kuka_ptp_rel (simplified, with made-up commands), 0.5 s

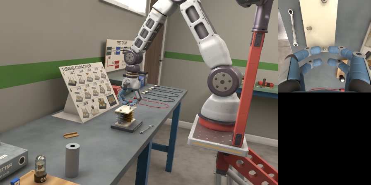R joints 10 29 123 0 28 -11, 691 -79 92, 0 0 -100, 100 1 0, 16, tips 18 -15 130, 18 16 130, -18 15 130, -18 -15 130. Torso joints 482. Base. Camera 282 1070 442, 29 -93 -22, -94 -32 9

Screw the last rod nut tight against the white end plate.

PTP_REL {A1 -1.66, A2 1.01, A3 -2.16, A4 0.45, A5 0.96, A6 -62.24}
GRIP(15.1)
